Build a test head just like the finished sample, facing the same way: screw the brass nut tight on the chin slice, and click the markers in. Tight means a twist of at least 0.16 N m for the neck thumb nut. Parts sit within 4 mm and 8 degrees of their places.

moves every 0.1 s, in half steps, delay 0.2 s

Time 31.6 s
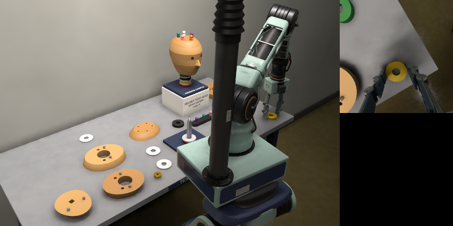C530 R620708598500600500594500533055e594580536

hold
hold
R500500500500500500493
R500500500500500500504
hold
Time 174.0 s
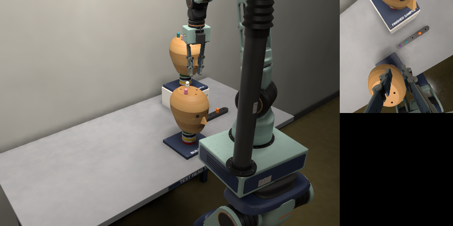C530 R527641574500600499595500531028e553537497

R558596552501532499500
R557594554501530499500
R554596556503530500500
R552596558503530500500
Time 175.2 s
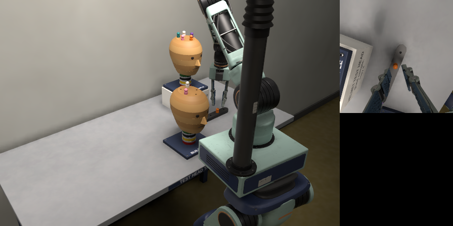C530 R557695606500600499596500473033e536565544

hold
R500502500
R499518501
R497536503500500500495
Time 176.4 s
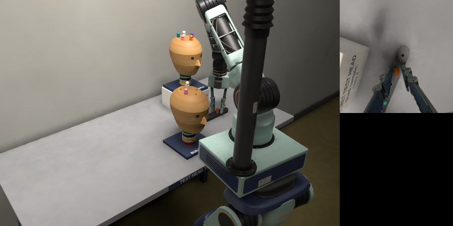C530 R556704606500600500596500473028e536571549

hold
hold
hold
hold
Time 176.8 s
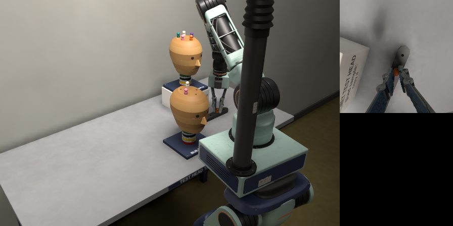C530 R556704606500600500596500473014e536571549

hold
R499470499
R496436493501498501500
R490408474500488500500e494442440
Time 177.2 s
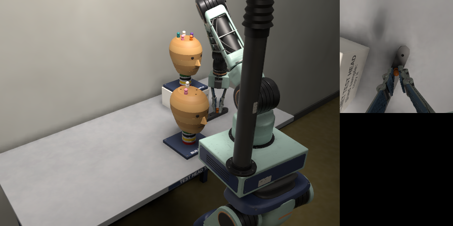C530 R556704606500600500596500473014e536571549

R482398454499480499500
R475398442499474499500
R472398433499472499500
R470402428497470500500
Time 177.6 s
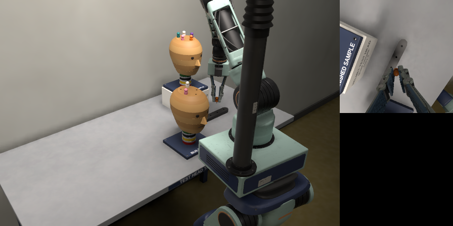C530 R553683599500600501599500483014e536558537

R468404426497468500500
R468404426497466500500
R467406425497466500500
R466408420497466500500
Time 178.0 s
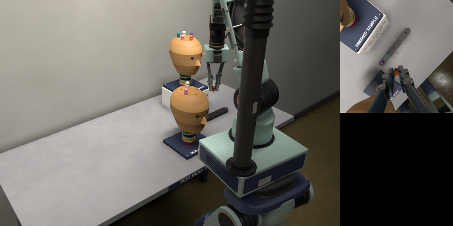C530 R547662584500600502600500506014e543543513

R464414419496466498500
R459426413496464498500
R452440406499462499500
R445462401499460499500
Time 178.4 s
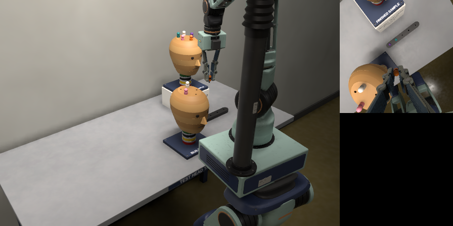C530 R539642567500600501595500531014e562535492

R443484401497462500500
R450500418497470500500
R463506439497476500500
R480504466
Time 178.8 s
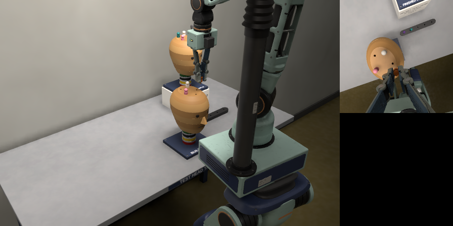C530 R527635546500600501583499556014e579536482

hold
R499500499499500501500
hold
R500504500
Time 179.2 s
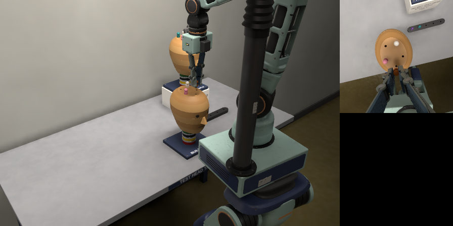C530 R524636540500600500578500563014e582536481

R500520500
R500534500
R500534500
R500524500
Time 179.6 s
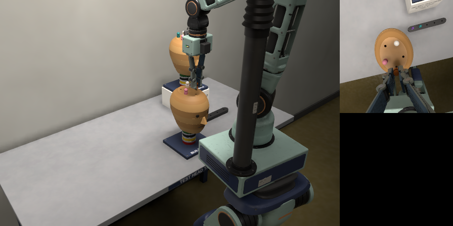C530 R524639540500600500578500563014e581536481

hold
hold
R499502501
hold
R500504500
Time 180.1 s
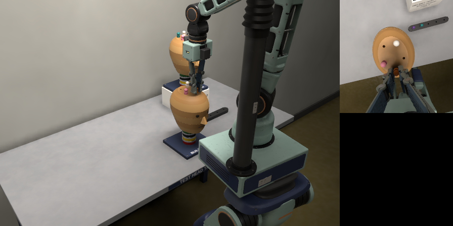C530 R524643540500600500578500563014e579536482

R500512500
R500522500
R499520501
hold
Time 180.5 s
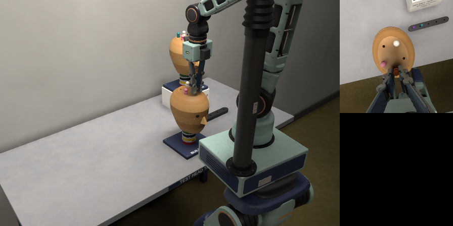C530 R524644540500600500578500563014e578535482

R500510500
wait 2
R499504501
R499500501500500500513
hold
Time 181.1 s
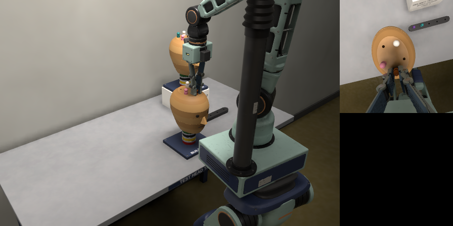C530 R524645540500600500578500563014e578535482

hold
hold
hold
hold
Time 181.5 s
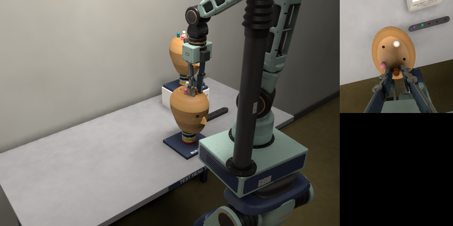C530 R524645540500600500578500563027e578535482

R500472500e518502499
R503448503500498500500
R513450520500490500500
R525468542499482499500
R538486571499470499500
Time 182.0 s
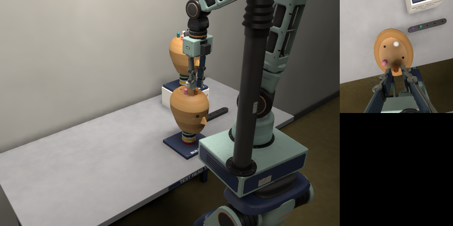C530 R524638541500600501577500564027e581536482

R551502592500460500503
R549530596500456500500
R542554591501454499505
R530576584503454500500
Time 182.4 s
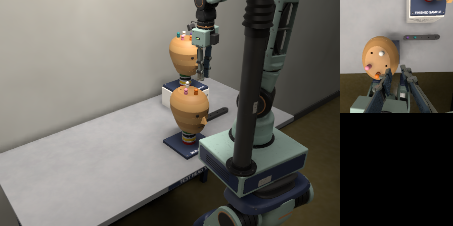C530 R533636557500600499559501581029e576535485

R522592575503456500500
R514604566503456500500
R504608558503458500500
R500612551504458499500
